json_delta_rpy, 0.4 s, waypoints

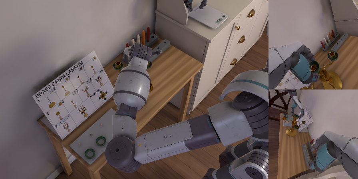R 614 -375 406, -1 0 -100, 64 77 -1, 37, tips 22 29 153, 30 87 155, 5 87 155. L 647 100 292, 2 -3 -100, -92 38 -3, 49, tips 22 -23 153, 30 -92 155, 6 -92 155. Base. Camera -68 888 1485, 41 -45 -79, -75 -67 -1

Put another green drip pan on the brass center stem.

{"right": {"position": {"x": 0.0, "y": 0.2, "z": 0.1}, "thumb": {"thumb_x": -0.2, "thumb_y": 0.1, "thumb_z": 0.0}, "middle": {"middle_x": 0.0, "middle_y": 0.1, "middle_z": 0.0}}, "left": {"position": {"x": 0.2, "y": -0.1, "z": -9.4}, "rotation": {"roll": 0.0, "pitch": -0.1, "yaw": 0.0}, "grip": 0.28, "thumb": {"thumb_x": -0.5, "thumb_y": -5.8, "thumb_z": -0.3}, "index": {"index_x": -0.1, "index_y": 3.2, "index_z": -0.4}, "middle": {"middle_x": 0.1, "middle_y": 2.2, "middle_z": -0.4}}}
